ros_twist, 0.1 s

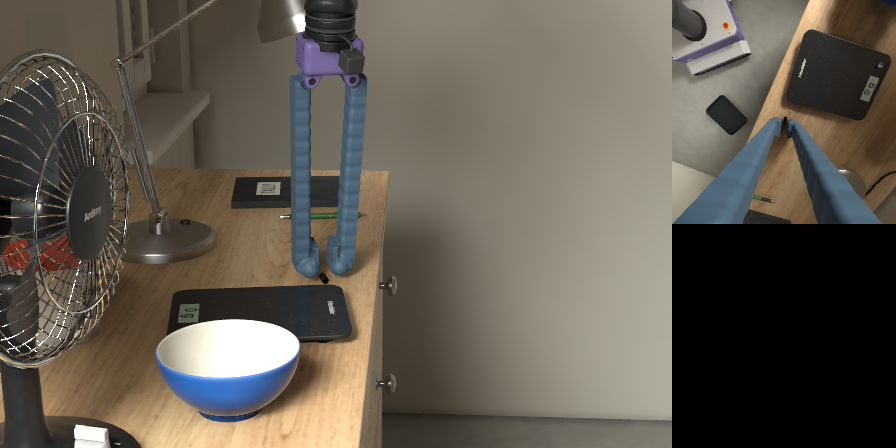R 442 -711 33, -5 -12 -99, 90 -44 1, 15. Camera 1371 399 539, -62 -72 -30, -76 65 -1

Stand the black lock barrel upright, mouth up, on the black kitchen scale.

twist: {linear: {x: -0.001, y: 0.010, z: 0.052}, angular: {x: -0.04, y: -0.39, z: -0.34}}
gripper: {position: 0.032}
